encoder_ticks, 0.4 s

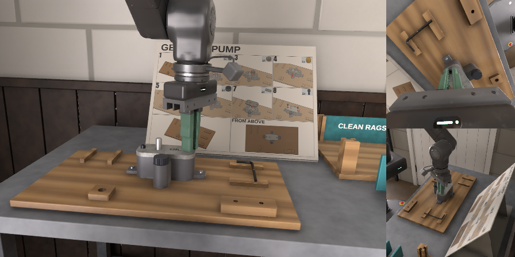R joints -6 45 85 0 51 -70, 580 -14 82, 0 0 -100, -97 25 0, 8. Torso joints 471. Camera 33 -207 272, 91 31 -27, 33 -94 3
1985,2557,3010,2051,2625,1247,8,471

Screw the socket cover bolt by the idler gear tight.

1984,2555,3012,2049,2622,1835,0,471
